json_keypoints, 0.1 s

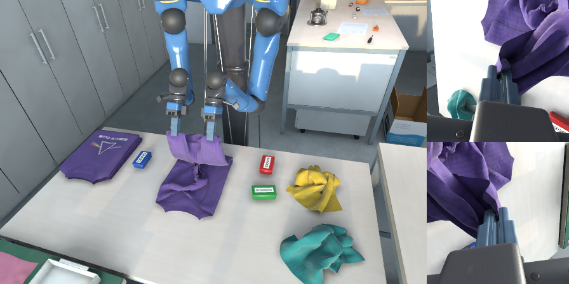R 483 -84 1040, 54 0 -84, 84 0 54, 5. L 478 68 1039, 55 0 -84, -84 0 -55, 4. Base. Camera 1277 402 1713, -72 -29 -63, -31 95 -8
{"right": {"points": [417.4, -84.2, 1140.5, 472.1, -83.7, 1033.0, 493.0, -83.6, 1046.4]}, "left": {"points": [412.5, 67.9, 1139.7, 467.7, 68.4, 1032.4, 488.2, 68.4, 1045.8]}, "base": [0.0, 0.0, 0.000]}

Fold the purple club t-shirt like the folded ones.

{"right": {"points": [436.9, -85.3, 1131.1, 486.0, -84.8, 1020.8, 509.1, -84.7, 1034.3]}, "left": {"points": [432.4, 69.0, 1130.7, 481.4, 69.4, 1020.3, 504.5, 69.4, 1033.8]}, "base": [-0.2, -0.1, 0.000]}
